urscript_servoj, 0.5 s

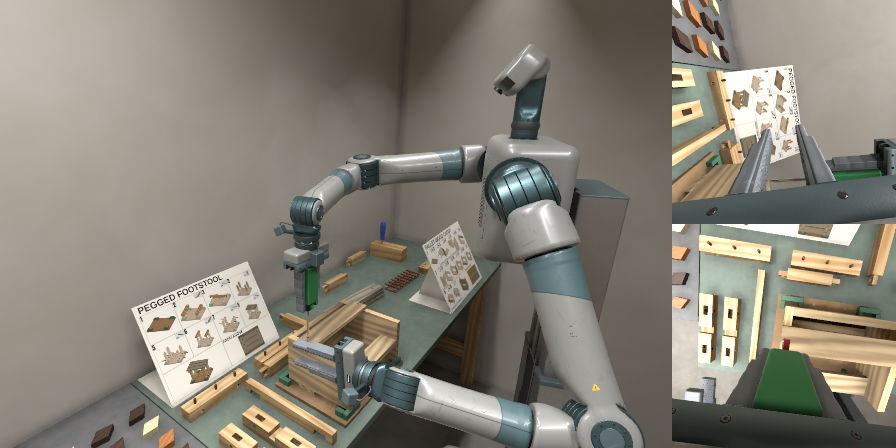R joints 86 -11 -98 72 88 -82 104, 553 206 302, 0 1 -100, -34 -94 -1, 42. L joints -26 27 12 119 85 -19 34, 514 358 261, 94 -32 -11, 10 -4 99, 34. Torso joints 928. Base. Camera 223 1070 823, 27 -91 -31, -96 -28 1
servoj([1.4967, -0.1923, -1.7032, 1.2645, 1.5333, -1.4255, 1.8145]) # right
rq_move(172) # right
servoj([-0.4582, 0.4782, 0.2131, 2.0745, 1.4821, -0.3292, 0.5970]) # left
rq_move(188) # left
set_torso([0.928])
set_base([0.000, 0.000, 0.0000])

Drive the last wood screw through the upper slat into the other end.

servoj([1.4870, -0.1963, -1.7137, 1.2572, 1.5297, -1.4255, 1.8169]) # right
rq_move(192) # right
servoj([-0.4563, 0.4789, 0.2131, 2.0741, 1.4776, -0.3305, 0.6031]) # left
set_torso([0.927])
set_base([0.000, 0.000, 0.0003])
